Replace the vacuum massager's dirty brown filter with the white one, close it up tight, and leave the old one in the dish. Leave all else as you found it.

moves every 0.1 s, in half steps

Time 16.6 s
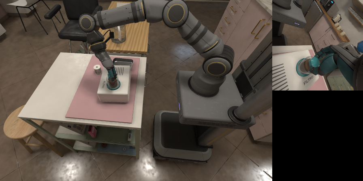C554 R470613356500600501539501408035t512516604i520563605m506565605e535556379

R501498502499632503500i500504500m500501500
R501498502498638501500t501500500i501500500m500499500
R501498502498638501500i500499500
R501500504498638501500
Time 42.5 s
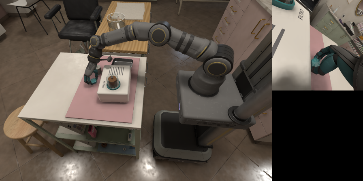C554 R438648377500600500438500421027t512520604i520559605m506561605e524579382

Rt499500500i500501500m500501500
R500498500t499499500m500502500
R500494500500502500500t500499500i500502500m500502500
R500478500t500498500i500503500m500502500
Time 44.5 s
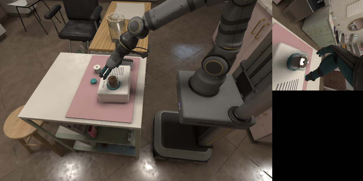C554 R471608356466590528436500423074t512496605i520582606m506582606e571530360

hold
R500502500500500500500
hold
hold
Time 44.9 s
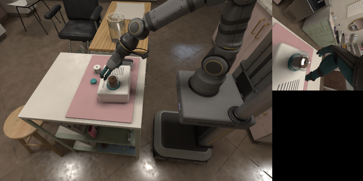C554 R471608356466590528436500423074t512496605i520582606m506582606e571530360

R501520502
R501544502
R500562500
R500566500
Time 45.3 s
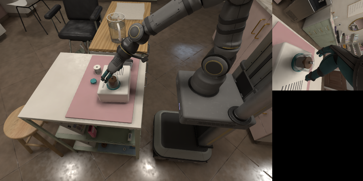C554 R471614356466590528436500423074t512496605i520582606m506582606e569531363

R498558501
R501544502
R501526502
hold
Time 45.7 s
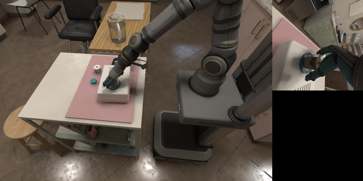C554 R471623356466590528436500423074t512496605i520582606m506582606e564532367

hold
hold
Rt501502500i500498500m500498500
Rt501508500i500493500m500492500
Rt500511500i500489500m500489500
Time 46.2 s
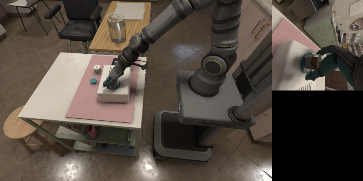C554 R471623356466590528436500423071t513498605i520581606m506581606e564533367

Rt500511500i500490500m500489500
Rt500502500i500500499m500499500
Rt500509500i500498500m499497499
Rt501518499i499493500m499493499
Rt501521497i499490500m500489498
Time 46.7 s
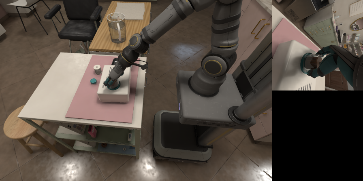C554 R471623356466590528436500423051t513509605i520572605m505572605e564533367

R498496501m500489498
R498478501t501521496i499488499m500487497
R498456501
R500432500i499488499m500487498
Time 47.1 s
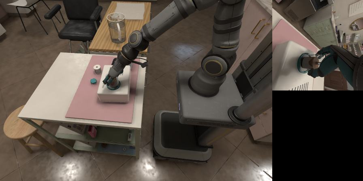C554 R471618356466590528436500423050t513509604i520571605m505571605e566532365

R500420500m500488498
R497414499
R486416496500502500500
R459442485500506500500
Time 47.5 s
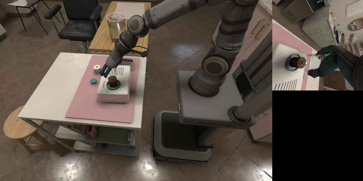C554 R470604355466590528436500423050t513508604i520571605m505571605e572530360

R428476470500512500500
R402512458499516498500
R390536452498518501500
R387552449499518503500
